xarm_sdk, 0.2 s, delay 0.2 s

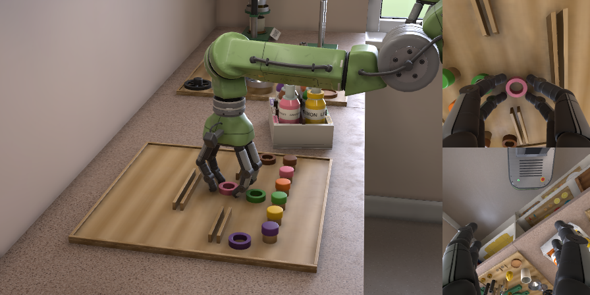R 356 -156 220, 0 0 -100, 0 100 0, 126, tips 18 -74 147, 18 74 147, -18 74 147, -18 -74 147. L 402 416 23, 0 0 -100, 92 38 0, 33, tips 19 24 147, 18 -24 147, -18 -24 146, -18 25 147. Base. Camera -437 1155 591, 70 -60 -40, -65 -76 0
right.set_servo_cartesian([356.0, -155.9, 219.7, 180.0, -0.1, 180.0])
right.set_gripper_position(850)
right.move_thumb(18.4, -73.8, 146.7)
right.move_index(18.4, 73.6, 146.7)
right.move_middle(-18.4, 73.6, 146.7)
right.move_ring(-18.4, -73.6, 146.7)
left.set_servo_cartesian([402.0, 416.4, 23.5, -179.8, -0.2, 112.4])
left.set_gripper_position(221)
left.move_thumb(18.6, 24.3, 146.5)
left.move_index(18.4, -24.4, 146.9)
left.move_middle(-18.4, -24.4, 146.5)
left.move_ring(-18.4, 24.9, 146.9)
base.move(0.0, 0.0, 0.0)

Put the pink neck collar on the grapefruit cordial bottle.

right.set_servo_cartesian([356.1, -155.9, 219.3, 180.0, 0.0, 180.0])
left.set_servo_cartesian([402.4, 416.2, 22.5, -179.8, -0.2, 112.4])
left.set_gripper_position(147)
left.move_thumb(18.6, 19.0, 146.5)
left.move_index(18.4, -18.4, 146.9)
left.move_middle(-18.4, -19.4, 146.5)
left.move_ring(-18.4, 18.9, 146.8)
base.move(0.0, -0.1, 0.0)
